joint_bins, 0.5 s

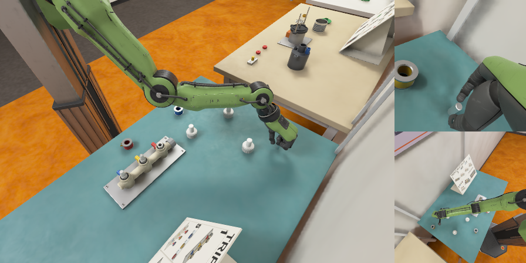R joints 29 24 58 -58 36, 611 -436 30, 0 0 -100, 74 -67 0, 13, tips 15 27 124, 15 67 126, 6 43 74, -10 40 66. Torso joints 814. Base. Camera 257 -802 641, 11 62 -77, 97 -22 -4

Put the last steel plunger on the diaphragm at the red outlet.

128 128 128 128 128 0 128 134 128 129 119 128 128 128 128 128 128 128 128 128 128 128
